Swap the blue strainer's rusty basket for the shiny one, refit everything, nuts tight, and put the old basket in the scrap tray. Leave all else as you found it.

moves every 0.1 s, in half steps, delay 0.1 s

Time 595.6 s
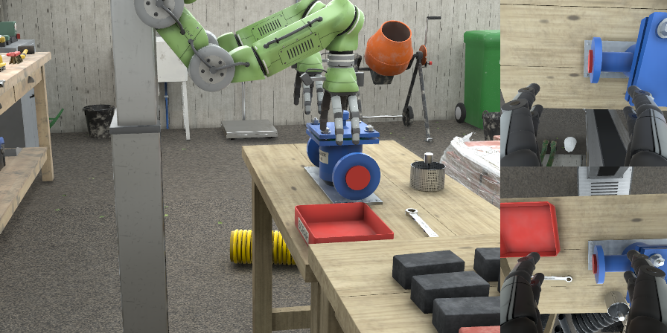C515 R549582623500600500487500599126t518426647i518574647m482574647r482426647e477543610 L539582712500600500513500401126t518574647i518426647m482426647r482574647e466542709

hold
R500494500 L498494501
R500480500e500480500 L498480501e500480500
R497464500e500466500 L499464498e500466500
R497456500e500458500 L499456498e500458500
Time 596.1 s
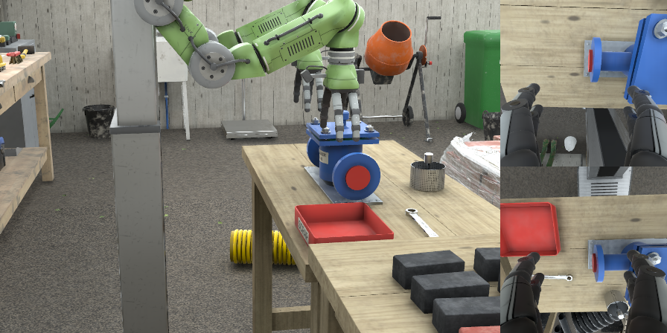C515 R549578623500600500487500599126t518426647i518574647m482574647r482426647e477539610 L539578711500600500513500401126t518574647i518426647m482426647r482574647e466538709

R497462500e500462500 L498462501e500462500
R500474500e500472500 L498474501e500474500
R500490500 Le500488500
hold
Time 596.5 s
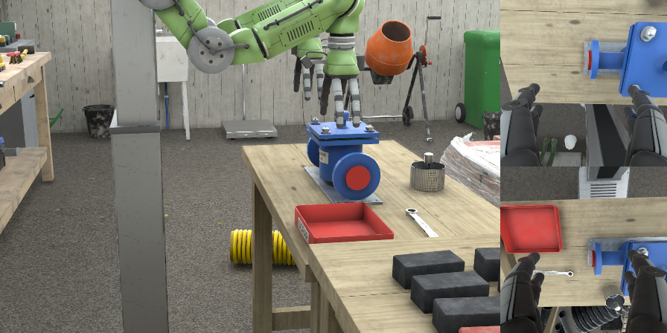C515 R549572623500600500487500599126t518426647i518574647m482574647r482426647e477533610 L539572712500600500513500401126t518574647i518426647m482426647r482574647e466532709

hold
hold
hold
R509492509500484500500t500505500i500495500m500495500r500505500 L516494489500482500500t500495500i500505500m500505500r500495500
R522488521500464500500t500510500i500490500m500490500r500510500 L539490475500460500500t500489500i500511500m500511500r500489500
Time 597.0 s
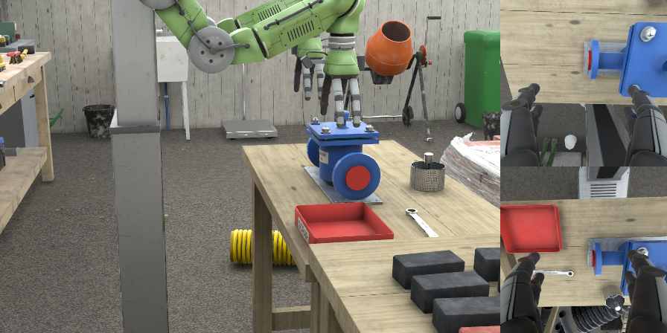C515 R550572624500600500482500598126t518427647i518573647m482573647r482427647e478533610 L541572711500600500518500402126t518573647i518427647m482427647r482573647e468533709

R540490536500440500500t500511500i500489500m500489500r500511500 L562486464500440500500t500488500i500512500m500512500r500488500e565498499
R552496547500420500500t500510500i500489500m500489500r500511500 L577482453500424500500t500490500i500511500m500511500r500489500
R561498553502410499500t500507500i500489500m500489500r500511500 L585480448499414498500t500493500i500511500m500511500r500489500
R561500555502408499500t500506500i500489500m500489500r500511500e566498522 L583482447499410498500t500495500i500511500m500511500r500489500
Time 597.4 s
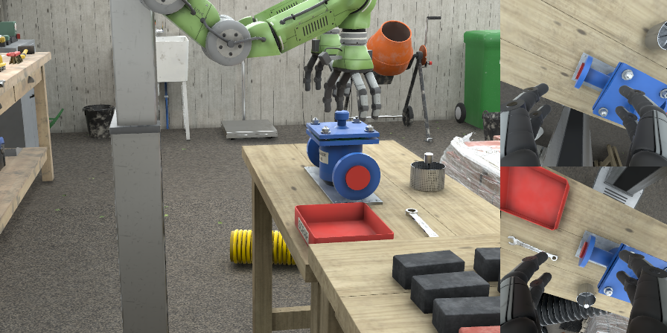C515 R560571633499600500435500576102t518441647i518558647m482558647r482442647e489529613 L556569702499600500565501424101t518559647i518442647m482442647r482558647e484532708

R559498554502406499500t500505500i500489500m500489500r500511500 L566484451499406498500t500495500i500511500m500511500r500489500
R558498555500406497500t500506500i500489500m500489500r500511500 L550488456499404498500t500494500i500511500m500511500r500489500
R558496555500406497500t500507500i500489500m500489500r500511500 L530492462499404498500t500493500i500511500m500511500r500489500
R558498555502406499500t500508500i500489500m500489500r500511500 L512500468499404498500t500492500i500511500m500511500r500489500
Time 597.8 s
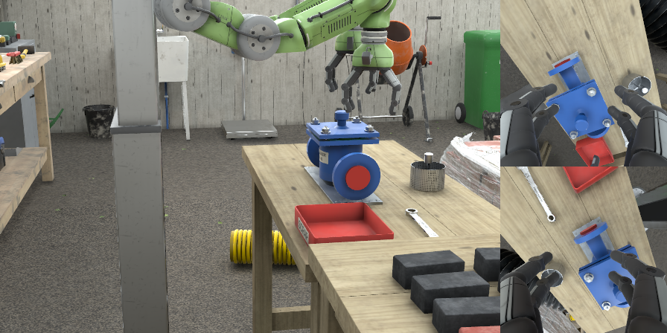C515 R573571644499600499401500517081t518448647i518545647m482545647r482455647e503526618 L568567692499600500599501483080t518552647i518455647m482455647r482545647e497532705

R558498555502406499500t500509500i500489500m500489500r500511500 L494506475499404498500t500491500i500512500m500512500r500488500
R559498554502406499500t500509500i500488500m500488500r500512500 L485510481500404500500t500491500i500512500m500512500r500488500
R558498552502410496500t500509500i500488500m500488500r500512500 L472514485500406500500t500491500i500512500m500512500r500488500
R554498550502416496500t500509500i500487500m500487500r500513500 L469514487500412500500t500491500i500512500m500512500r500488500
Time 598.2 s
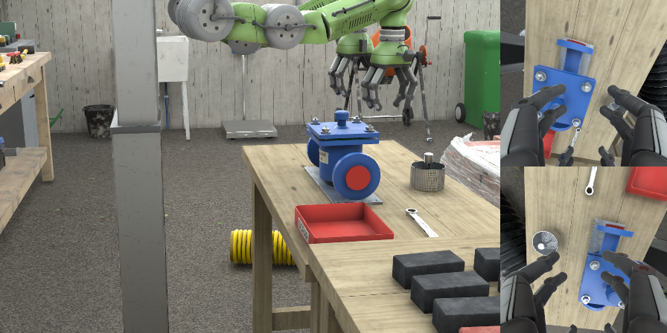C515 R586571656499600500413499451057t518459647i518532647m482532647r482468647e517521625 L566569687500600500586500551056t518541647i518469647m482469647r482531647e496534704

R540498540502432499500t500512500i500487500m500487500r500513500 L472512491500430500500t500488500i500512500m500512500r500488500
R528496527502454499500t500512499i500494499m500494499r500506499 L478508493500450500500t500488500i500506500m500506500r500494500
R514498512500476497500t500513499i500495499m500495499r500505499 L488502496500474500500t500487500i500505500m500505500r500495500
Rt500504499i500497499m500497499r500503499 Lt500497499i500503499m500503499r500497499
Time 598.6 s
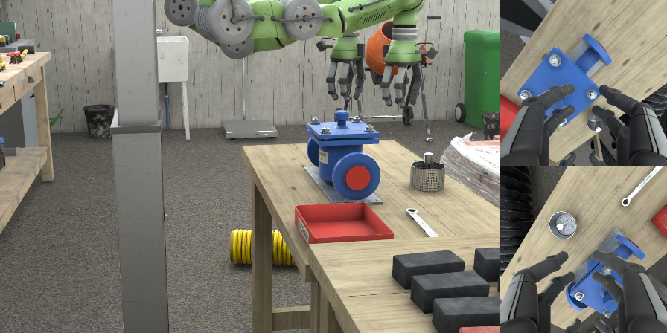C515 R593570662500600500436499423032t518473646i518521646m482521646r482479646e524518630 L561571686500600500561500579031t518526647i518479647m482479647r482521647e492536704

Rt500506498i500486496m500486496r500514496 Lt500492497i500514495m500514495r500486495
Rt500501500i500499500m500499500r500501500 Lt500497500i500501500m500501500r500499500
Rt500503501i500502501
Rt500502501m500506502 Lt500498501
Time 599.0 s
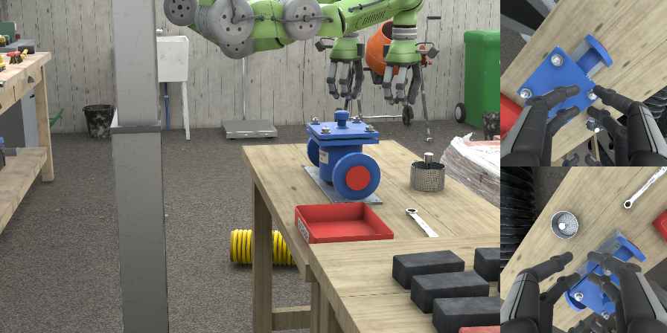C515 R593571662500600500437500423023t518477646i518516646m482516646r482484646e523518630 L561571686500600500561500580021t518521646i518484646m482484646r482516646e492536704

Rt500504501r500497501 Lt500493498i500509497m500509497r500491497
R497498500t500508497i500488496m500488496r500512496 L497498500t500498500i500499500m500499500r500501500
Rt500501500i500501500m500501500r500499500
Ri500502501m500502501
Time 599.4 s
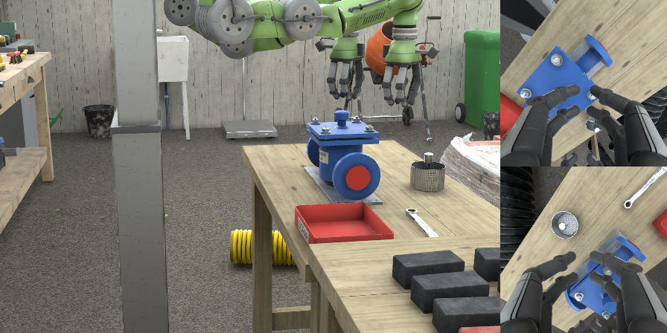C515 R593571662500600500437500423013t518484645i518513645m482513645r482487644e523518630 L561571686500600500561500579018t518518646i518484646m482484646r482516646e492536704

Rt500497502
Ri500503501r500497501
B496500500
B483498501
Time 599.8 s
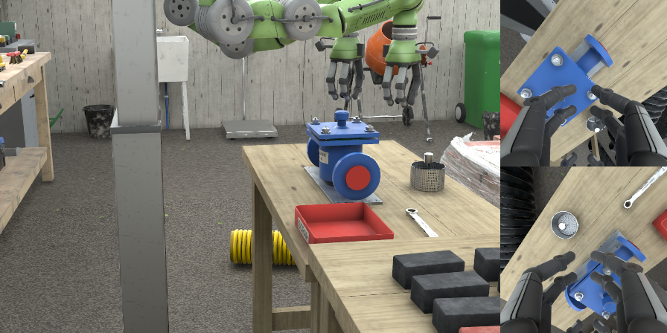C515 R593571662500600500437500423022t518481647i518519647m482518647r482481646e523518630 L561571686500600500561500579021t518519647i518481646m482481646r482519646e491536704

L494498499 B468496502
B458495503
B459496502
B469497502
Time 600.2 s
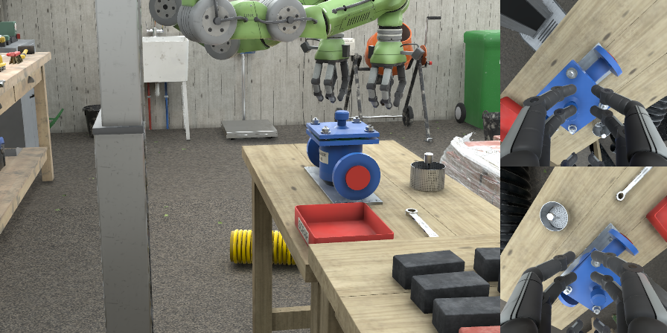C515 R577570659501600500437500422022t518481647i518519647m482518647r482481646e507518626 L545570683500600500560500580021t518519647i518481646m482481646r482519646e475536701

hold
hold
hold
hold
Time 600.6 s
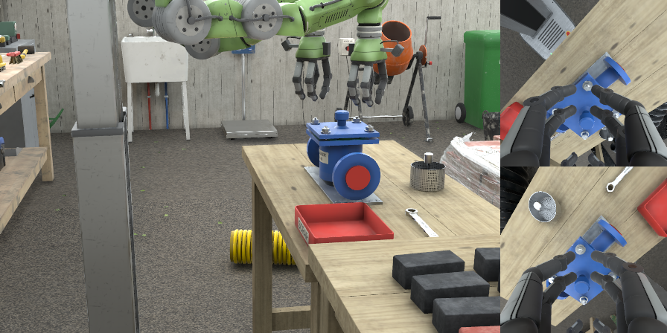C515 R574571659500600500437500422022t518481647i518519647m482518647r482481646e506518626 L543571682500600500560500580021t518519647i518481646m482481646r482519646e474536700

hold
hold
hold
hold
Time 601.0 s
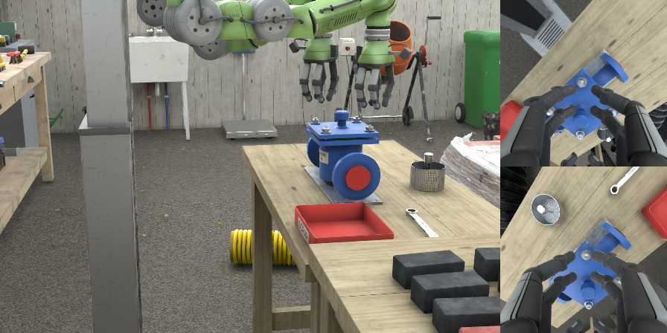C515 R574570659501600500437500422022t518481647i518519647m482518647r482481646e505518625 L542570682500600500560500580021t518519647i518481646m482481646r482519646e472536700

hold
hold
R506506501 L506504501
R497514500 L497512500
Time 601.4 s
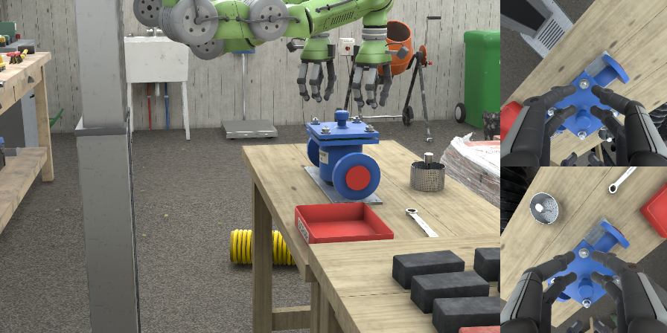C515 R575571659500600500437500422022t518481647i518519647m482518647r482481646e505518626 L543571682500600500560500580021t518519647i518481646m482481646r482519646e473536700

R491520501 L490522500e491512504
R488524501500498500500 L488526501
R491524501 L490524500500498500500
R498516501 L497516500
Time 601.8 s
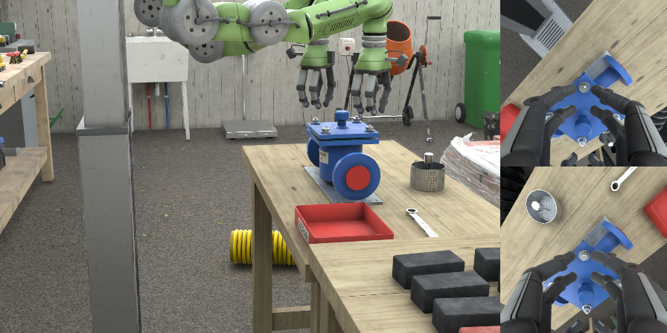C515 R573576659500600500438500422022t518481647i518519647m482518647r482481646e505521626 L541576682500600500560500580021t518519647i518481646m482481646r482519646e471539700

hold
R502500499
hold
hold
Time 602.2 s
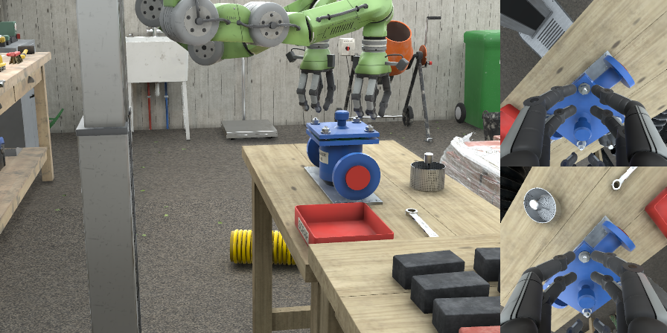C515 R574577659500600500438499422022t518481647i518519647m482518647r482481646e505521626 L542577682500600500559500580021t518519647i518481646m482481646r482519646e471540700

hold
R494498499 L494498499
R494498499 L494498499
hold
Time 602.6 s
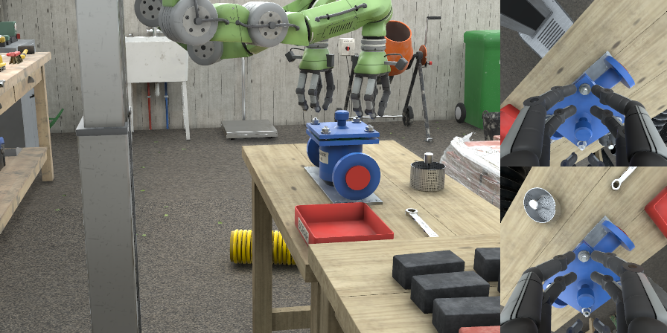C515 R573577659500600500438500422022t518481647i518519647m482518647r482481646e504521626 L541577682500600500559500580021t518519647i518481646m482481646r482519646e471540700

R497498500
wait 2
R490518492 L492516496e491504501
R485534486502502499500e494510495 L489534491499502498500e487512502
R486542488e487522492 L490540492e491508501
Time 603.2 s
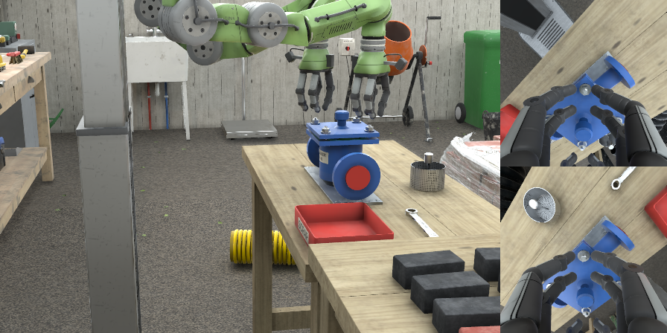C515 R572579658500600500438499422022t518481647i518519647m482518647r482481646e503523624 L541579682500600500559500580021t518519647i518481646m482481646r482519646e469541701

R494536495 L495534496
R496522498 L497522500
Le504512499
hold
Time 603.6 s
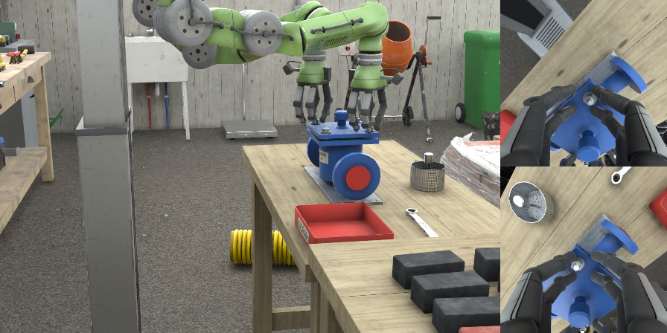C515 R571585657500600500437500422022t518481647i518519647m482518647r482481646e501526624 L540586681500600500560500580021t518519647i518481646m482481646r482519646e468543701

hold
hold
hold
R500500500
hold
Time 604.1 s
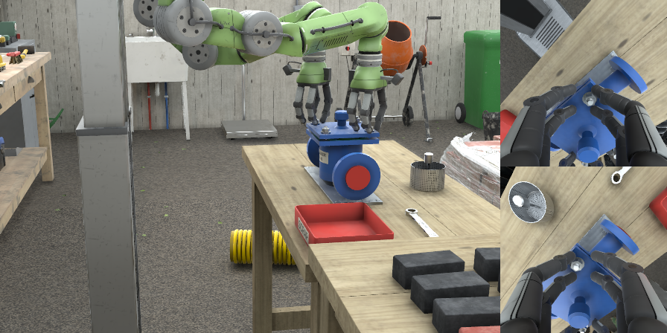C515 R571586657500600500437500422022t518481647i518519647m482518647r482481646e502526624 L540585681500600500560500580021t518519647i518481646m482481646r482519646e468543701

hold
hold
R472498519500502500500 L472498519500502500500
R451498539 L450498540
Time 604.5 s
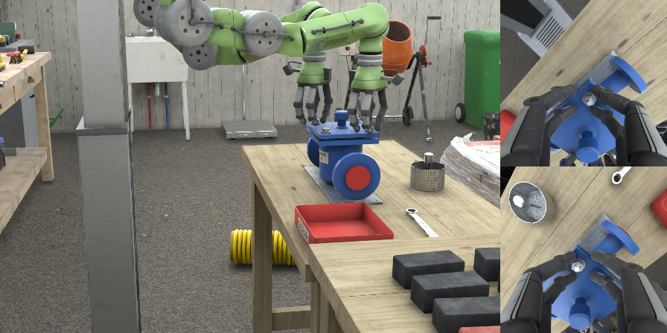C515 R570586658500600500437500422023t519480647i518519647m482518647r482481646e500526624 L539585682501600500561500580021t518519647i518481646m482481646r482520647e466543702

R469498546 L467500547501500502500
R502498538t499505498 L502500538r500495499
R539496504500500500500t500502499 L539498504r500498500
R559500466 L560502468
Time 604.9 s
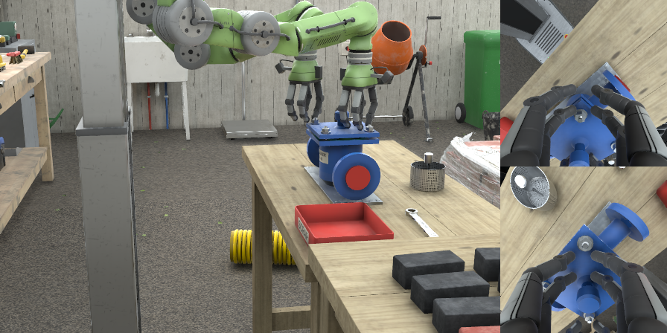C515 R569585665500600500437500423022t518481646i518520647m482518647r482481646e503526627 L537585689500600500561500580021t518519647i518481646m482480647r482519647e465542703

R569500445 L571500448
R563500444i500494498 L567498446m500507499
R526500450i500498499 L527498452m500502500
R488498465m500495498 L488498465i500506499
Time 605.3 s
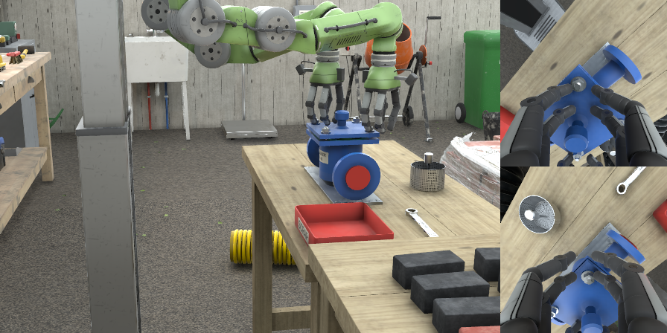C515 R581586654499600500436500423021t519482646i518519646m482520647r482481646e509524625 L550586679499600501561500580023t518519647i518479647m482481647r482519647e477541698

R451496500m500498499 L450498498
R434494534 L431496531i500501500
R427496553 L427498549
R436500555r500505499 L435498550
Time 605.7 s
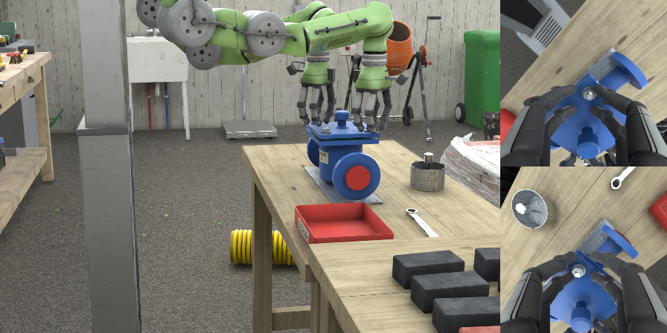C515 R570585658501600500436501423023t519480647i518519646m482519646r482479647e500527624 L538585682501600500561500579022t518520647i518481647m482481647r482521648e466543702

R471500549 L472500547
R508504533 L510502535r500495498
R544500501 L544500501r500499499
R561502465 L560502468
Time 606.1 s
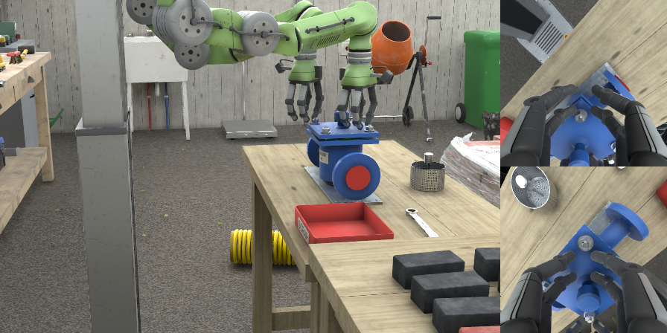C515 R569585665500600500436500423023t519481646i518520646m482519646r482481647e503526627 L538585689500600500561500580022t518519647i518481647m482479647r482519646e465543703

R567500446 L568500450m500502499
R563500444 L563500447m500506498
R526498450m500499500 L527498452m500502499
R488496465m500494499 L488496465i500506498
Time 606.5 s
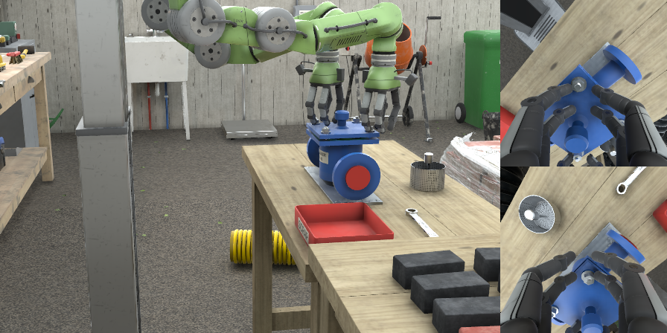C515 R581585654500600500436500423022t519481646i518519646m482520647r482481647e509524625 L550586679499600500561500580024t518519647i518479647m482481646r482519646e477541698

R450498498m500498500 L450498498i500502499
R434496534 L432496532
R427498553 L428498550
R434500556 L433500551
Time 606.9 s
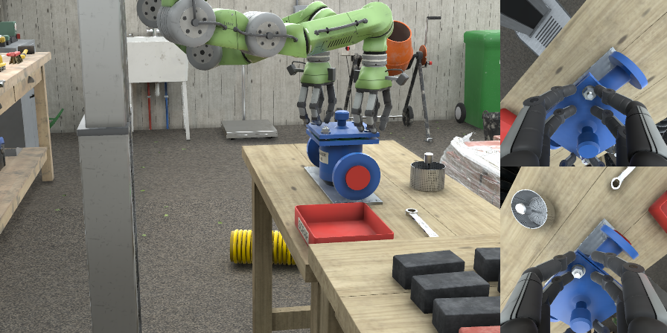C515 R570585658501600500436500423024t519480647i518519646m482519647r482480647e500527624 L538585683500600500561500579022t518520647i518481646m482481646r482521647e466543702

R471498549m500501500 L469500546r500498500
R510502535 L510500535r500495499
R544500501 L544500501r500498500
R561502465 L562502467
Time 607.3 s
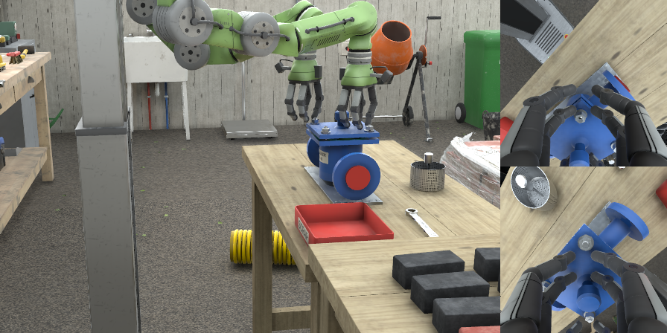C515 R569585665500600500436500423023t519481646i518520646m482519647r482481647e503526627 L538585689500600500561500580022t518519647i518481646m482480646r482519647e465543703

R567500446e542478490 L569500449
R563500444e538482488 L565500447e543494485
R526498450i500498500m500499500e519490492 L527498452i500501500e532498483
R486496463m500494498e479506480 L489496464i500506499
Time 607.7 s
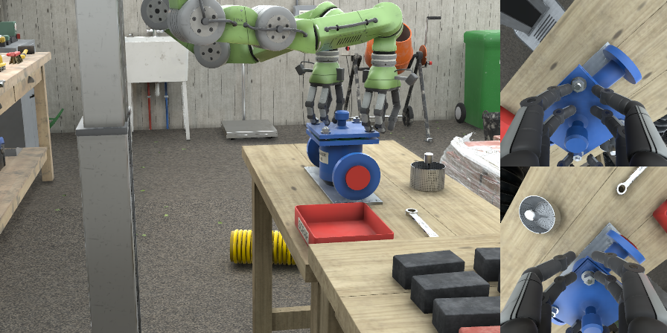C515 R581585654499600500437500423022t519481646i518519646m482521647r482481647e509523625 L549586679499600500561500580024t518519647i518479647m482481646r482519647e477541698

R450498498m500498499 L452496497
R434494534m500499500 L432496532i500501500
R427496553 L428498550
R434500556 L433500551
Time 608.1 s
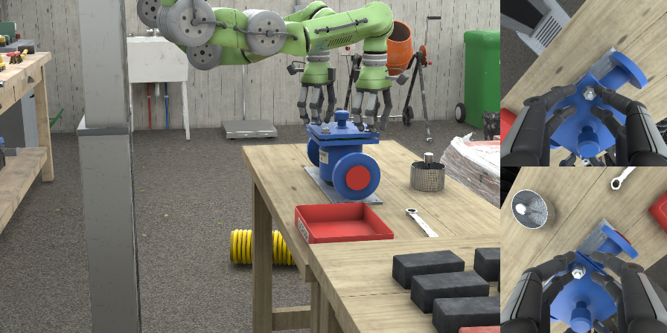C515 R570585658501600500436500423023t519480647i518519647m482519647r482480647e500526624 L538585682500600500561500579022t518520647i518481647m482481646r482521647e466543702

R471500552t499501500 L469500546
R508502536t499506499 L510500535
R543500499t500501500 L544502501
R561502465 L562502467
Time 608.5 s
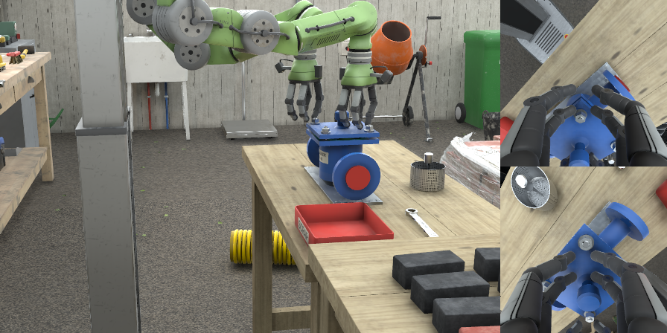C515 R569585665500600500437500423022t518481647i518519647m482519647r482481647e503525627 L538585689500600500561500580022t518519647i518481647m482480646r482519647e466543703

R567500446 L568498450
R563500444 L564500448m500505499
R526500450 L527498452m500502500
R488496465 L489496464
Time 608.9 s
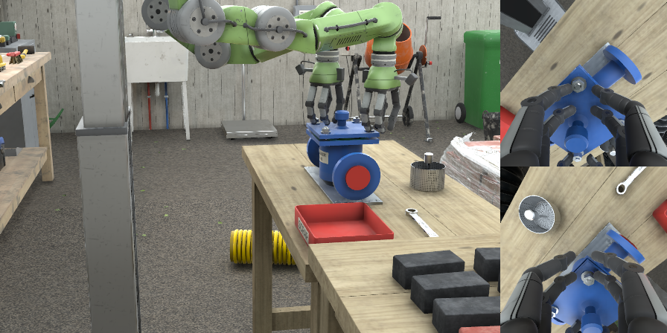C515 R581585654500600500436500423022t519481647i518519647m482520647r482481647e509523625 L550585679499600500561500580023t518519647i518479647m482481646r482519647e477542698

R450498498 L452498497
R434494534 L432496532
R427496553 L428498550
R434500556 L433500551
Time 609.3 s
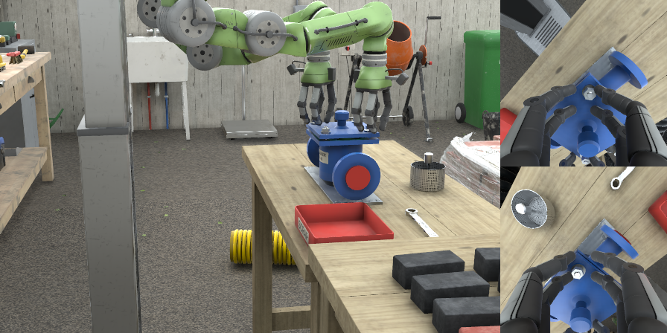C515 R570585658501600500436500423023t519480647i518519647m482519647r482480647e500526624 L538585682500600500561500579023t518520647i518481647m482481647r482521647e466543702

R471500552 L470500548
R510502535t499506498 L508500536
R546498500 L543500502
R561500465t500501500 L562502467
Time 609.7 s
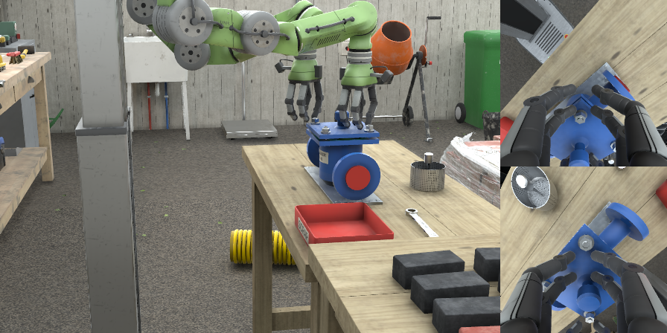C515 R569585665500600500436500423023t518481646i518520647m482519647r482481647e503526627 L538585689500600500561500580022t518519647i518481647m482480647r482519647e465543703

R567500446i500499500 L569498449m500501500
R562502442i500495499 L564500445
R526500450t500499500 L527498452
R488498465 L489498464
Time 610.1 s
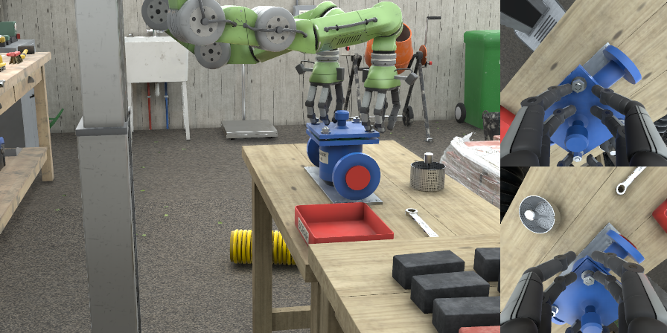C515 R581585654499600500436500423022t519481647i518519647m482520647r482481647e509524625 L549585679499600501561500580023t518519647i518479647m482481647r482519647e478542698

R451496500 L452498497
R437494532 L437496529
R454496532 L453496530
R478500513
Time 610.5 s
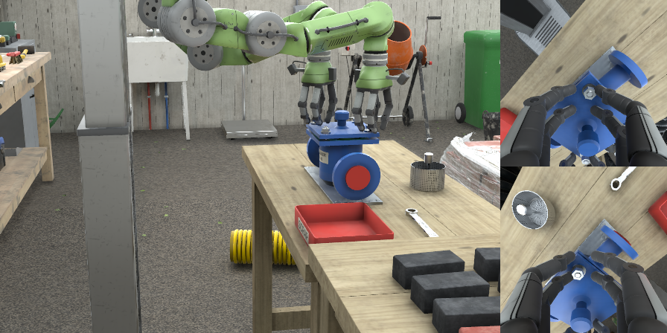C515 R572585656501600500436500423022t519481647i518519647m482519647r482479647e502526624 L540585681500600500561500579023t518520647i518481647m482481647r482519647e468543701

hold
hold
R503502498 L503502498
hold
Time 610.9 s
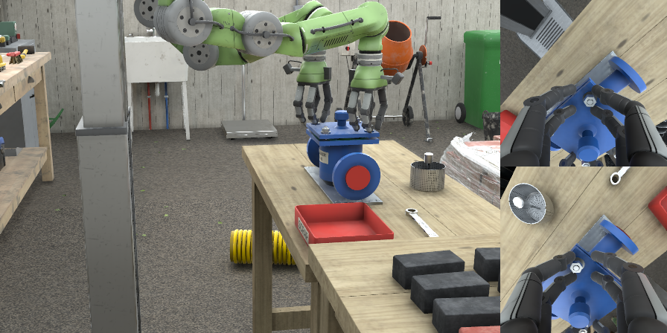C515 R572585657500600500437500423022t519481647i518519647m482519647r482481647e502526624 L540585681500600500561500580022t518519647i518481647m482481647r482519647e469543701

L496500501
R495496503 L496500501
R497498502 L498500501
hold
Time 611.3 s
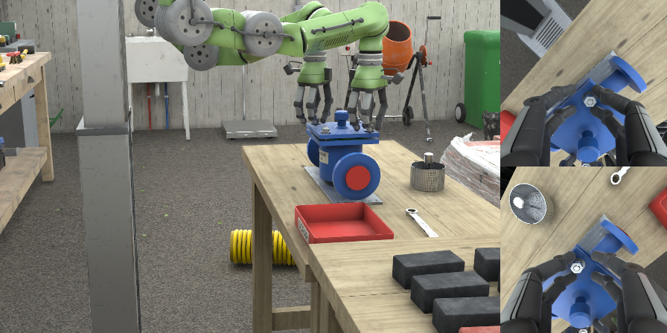C515 R571585657500600500437500423022t519481647i518519647m482519647r482481647e502526624 L540585681500600500561500580022t518519647i518481647m482481647r482519647e469543701

hold
hold
R472498519 L472498519
R451498542 L450498540
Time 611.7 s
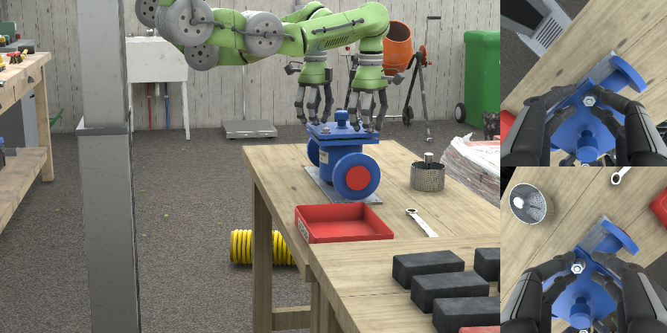C515 R570585658500600500437500423023t519480647i518519647m482519647r482481647e501526624 L539585683500600500561500580022t518519647i518481647m482481647r482519647e467543701

R468498549t500501500 L466498546
R504500537t499505499 L504500537
R540498501t500502500 L541498503
R561502465e543478499 L563500468
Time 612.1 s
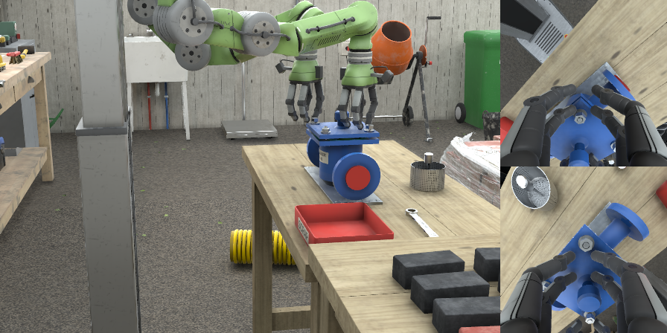C515 R569585665500600500436500423023t518481647i518520647m482519647r482481647e503526627 L538585689500600500561500580022t518519647i518481647m482478647r482519647e466543703

R569500445e543480492 L571498448e541494489
R565500443t500499500 L566500444m500508498
R528500449 L529500451m500502499
R489498464m500494498 L492502464
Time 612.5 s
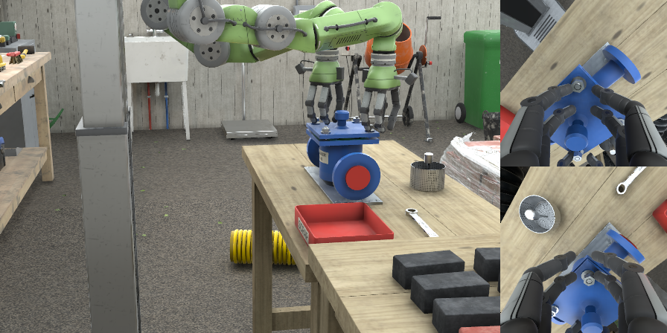C515 R581585654500600500437500423022t519481647i518519647m482521647r482481647e509523625 L550585679499600501561500580023t518519647i518480647m482481647r482519647e478541698

R451500500m500498499 L453498496
R435494536 L431494531
R427494553 L425496550
R433498554 L432500552
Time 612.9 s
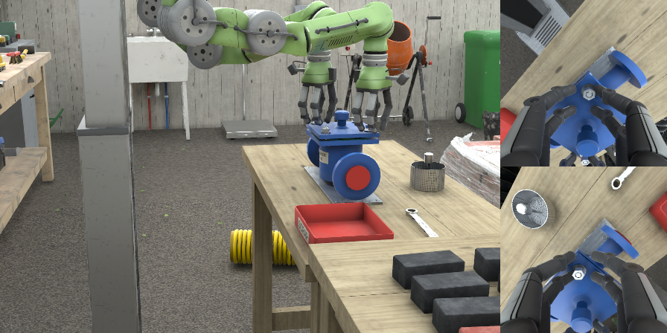C515 R570585658501600500437500423024t519480647i518519647m482519646r482480647e500526624 L539585682500600500561500580023t518520647i518481647m482481646r482520647e466542702

R473500548 L472500547
R511502534t499506499 L511502534
R546500500t500502499 L547500501
R561502465 L563502468
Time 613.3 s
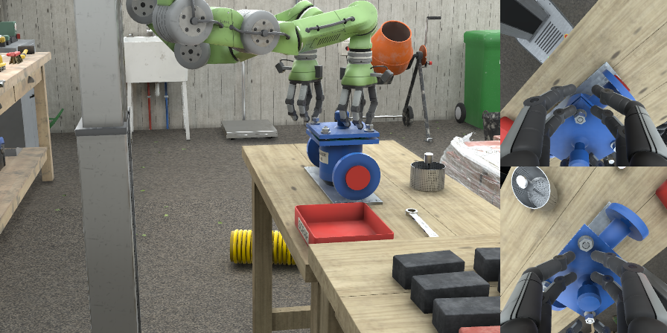C515 R570585665500600500436500423023t518481647i518520647m482519646r482481647e503525627 L538585689500600500561501580022t518519647i518481647m482478647r482519647e466542703

R567500446 L568498450
R563500444 L563500447m500507499
R526498450m500499500 L529498451m500502500
R489498464m500494499 L489498464i500507498
